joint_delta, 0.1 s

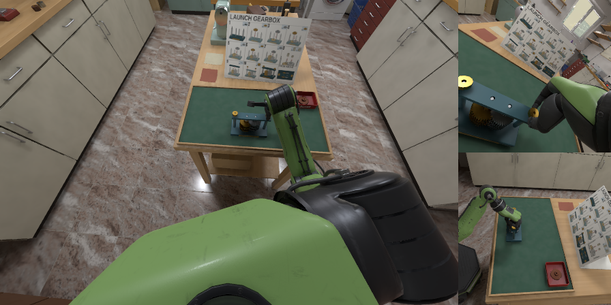R joints 12 23 123 -103 32, 485 -305 127, 1 -6 -100, 85 -52 4, 7, tips 14 31 123, 15 64 125, 6 43 68, -10 40 60. Torso joints 685. Base. Camera 111 -19 639, 43 -13 -89, -29 -96 0

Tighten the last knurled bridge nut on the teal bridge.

R466523522508800493t504515495i502484495m500500497r500500498 B500500500
